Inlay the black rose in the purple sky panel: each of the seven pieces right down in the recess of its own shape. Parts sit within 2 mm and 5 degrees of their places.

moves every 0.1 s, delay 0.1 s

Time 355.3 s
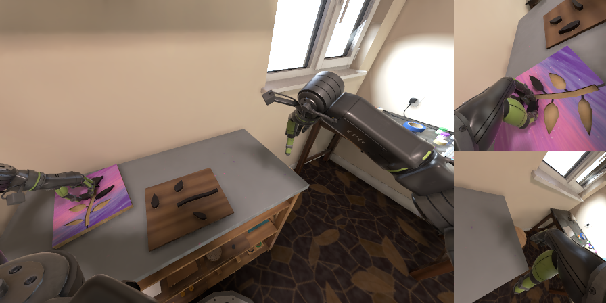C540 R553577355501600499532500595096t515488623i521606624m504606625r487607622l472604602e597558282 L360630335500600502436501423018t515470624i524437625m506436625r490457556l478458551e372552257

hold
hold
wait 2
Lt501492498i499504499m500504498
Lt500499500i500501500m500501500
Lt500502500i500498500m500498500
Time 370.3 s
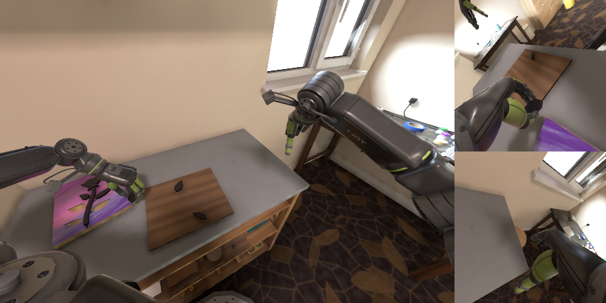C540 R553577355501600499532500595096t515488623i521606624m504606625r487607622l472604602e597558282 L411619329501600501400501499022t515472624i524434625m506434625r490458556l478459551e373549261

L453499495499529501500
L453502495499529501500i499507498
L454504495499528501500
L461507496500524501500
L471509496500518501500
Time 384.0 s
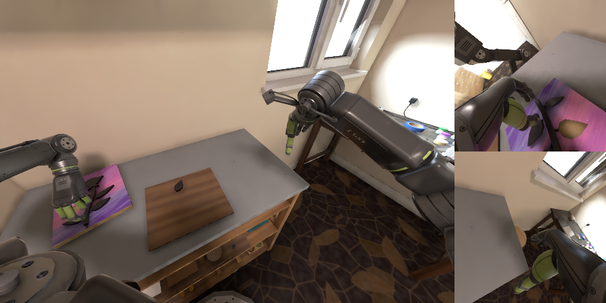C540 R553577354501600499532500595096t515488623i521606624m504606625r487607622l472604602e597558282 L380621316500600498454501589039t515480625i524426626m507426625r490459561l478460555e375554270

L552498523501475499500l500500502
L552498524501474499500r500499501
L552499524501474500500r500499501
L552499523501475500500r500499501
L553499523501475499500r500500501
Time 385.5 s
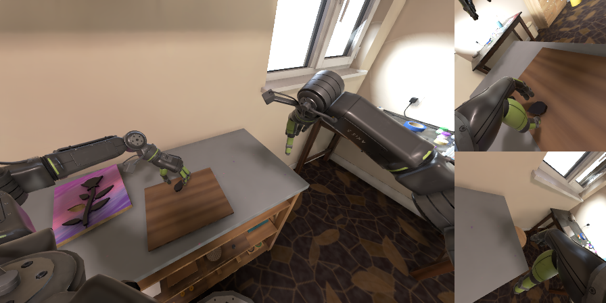C540 R553577354501600499532500595096t515488623i521606624m504606625r487607622l472604602e597557282 L448625349501600500400501493046t515484625i523423626m507423625r490460566l479461559e383564289

hold
hold
L501504498
L501508497
L501510498
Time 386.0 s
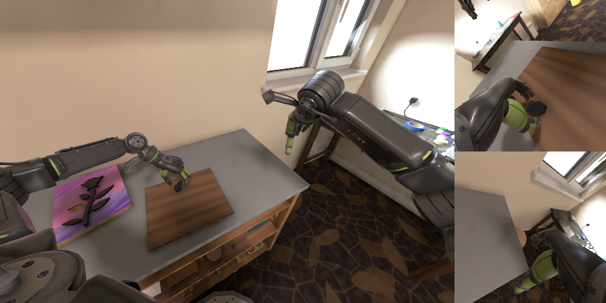C540 R553577354501600499532500595096t515488623i521606624m504606625r487607622l472604602e597557282 L448627349501600501400501493046t515484625i523423626m507423625r490460566l479461559e383564289

L501509499t500494500i500507500m500506500
L500506499t500488500i500513500m500512500
L500503498t500488500i500509500m500512500
L501501498t501495499i500503499m500502499
Lt501491497i500504498m499502498r500499498l500500498
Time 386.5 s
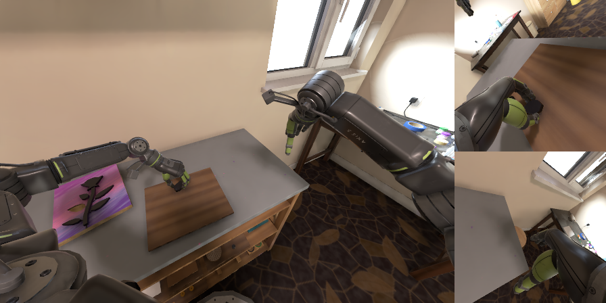C540 R553577354501600499532500595096t515488623i521606624m504606625r487607622l472604602e597558282 L448631349501600501400501493029t514476625i524432626m507432626r490460566l479461559e384565290

Lt502485496i499507498m499504498r500500497
Lt502487497m500505498r500500497l501500497
Lt501487497i499508498m500506498r500500497
Lr500500497l501499498
Lr500500497l500500498
Lr500500497l500500498
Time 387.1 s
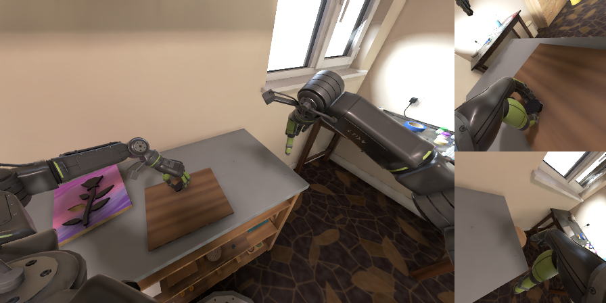C540 R553577354501600499532500595096t515488623i521606624m504606625r487607622l472604602e597558282 L449631349501600501400501493028t515475624i524432625m506432625r490460561l479460556e384565290

L500498499
L500492499r500499498l500499498
L499485499
L494479497500496500500
L484476494500489500500r499499498l500499498
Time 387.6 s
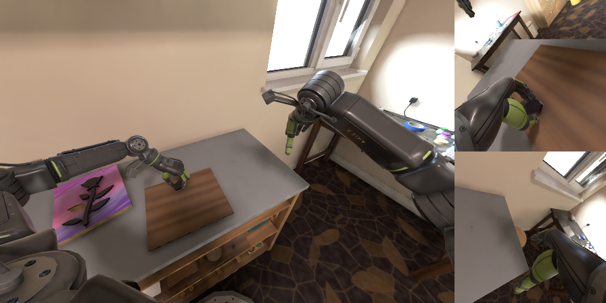C540 R553577354501600499532500595096t515488623i521606624m504606625r487607622l472604602e597557282 L448627349501600501400501493028t515475624i524432625m506432625r491459558l479459552e382563288

L469479491500480500500
L457485487500473500500
L451491485500469500500r500498499e482477452
L451496485500468500500e487479451
L451498486500468500500e492480455
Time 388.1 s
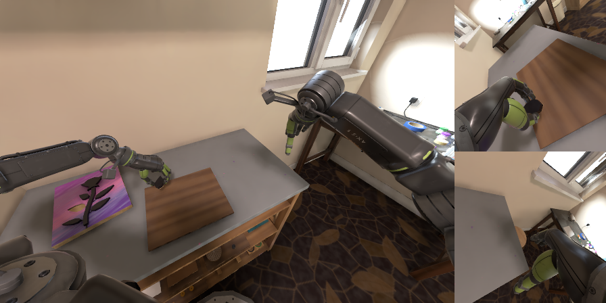C540 R553577354501600499532500595096t515488623i521606624m504606625r487607622l472604602e597558282 L430619344500600501411501455028t515475624i524432625m506432625r490458556l478458551e375554270

L450499486500468500500
L450499486500468500500
L450498485500468500500
L451498485500468500500
L450498485500468501500
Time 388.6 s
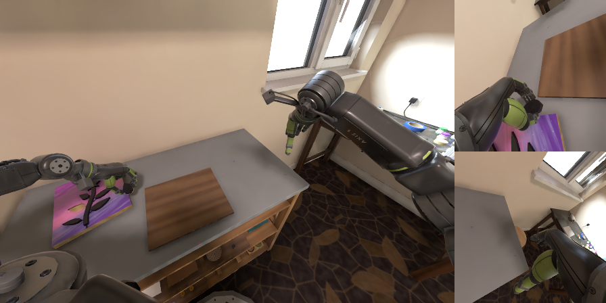C540 R553577355501600499532500595096t515488623i521606624m504606625r487607622l472604602e597558282 L402619336501600501454501411028t515475624i524432625m506432625r490457555l478458551e373542248

L450499485500468501500e508475487
L450499486500468500500e508477492
L451500486500468500500e506483496
L452503486500469500500e502495494
L460506488500474500500
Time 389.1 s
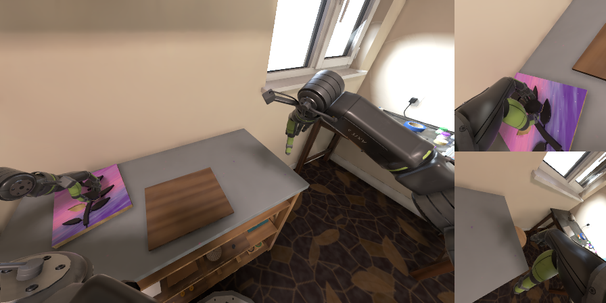C540 R553577355501600499532500595096t515488623i521606624m504606625r487607622l472604602e597558282 L375620329501600501513501401028t515475624i524432625m506432625r490457555l478458551e377529241

L470509490500480500500
L483509494500487500500
L493508497500494501500
L498506499500498501500
L501503500
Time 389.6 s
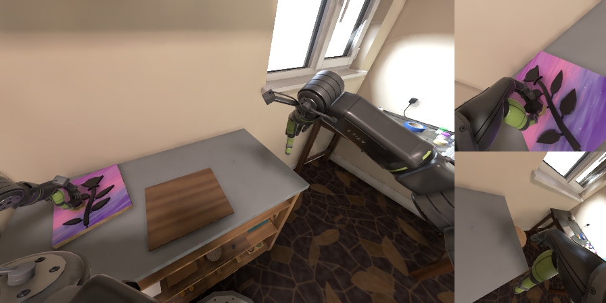C540 R553577355501600499532500595096t515488623i521606624m504606625r487607622l472604602e597558282 L360625325501600502544501410028t515475624i524432625m506432625r490457555l478458551e376534239

hold
L501500499
hold
hold
hold
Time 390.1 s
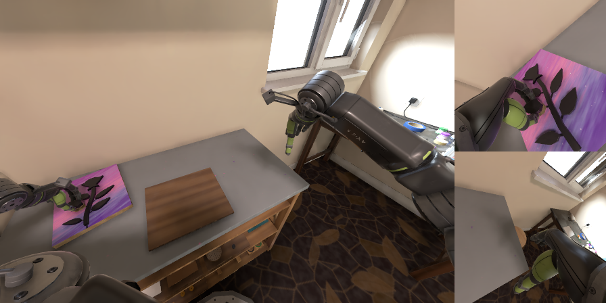C540 R553577355501600499532500595096t515488623i521606624m504606625r487607622l472604602e597558282 L360626325500600501544501410028t515475624i524432625m506432625r490457555l478458551e376535239

L502500499499499500500
L502503498499498500500
L502504498
L501504499
L501504499
L501505499
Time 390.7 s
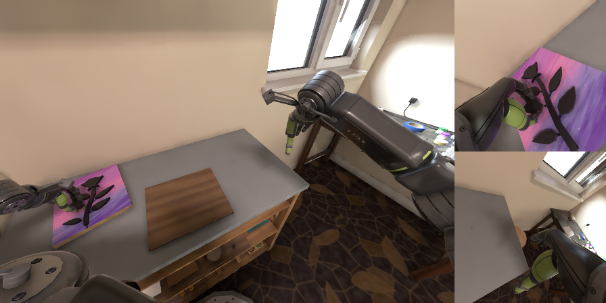C540 R553577355501600499532500595096t515488623i521606624m504606625r487607622l472604602e597558282 L361628324500600501546500411028t515475624i524432625m506432625r490457555l478458551e375536239

L501504499
hold
L500500499
hold
hold
L501500499t501490498i499505499m500504499
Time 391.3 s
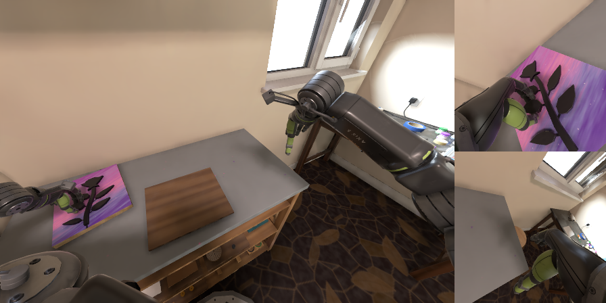C540 R553577355501600499532500595096t515488623i521606624m504606625r487607622l472604602e597558283 L361630325500600501546500411027t514475624i524433625m506431625r490457555l478458551e375537240

L501500498t500497500i500501500m500501500
Lt500501500i500499500m500499500
L501499499t500503500i500497500m500497500
L501495499
L501488499
L501478499i500498500r500502502l500501502
L500469500t501501500r500501504l500501503
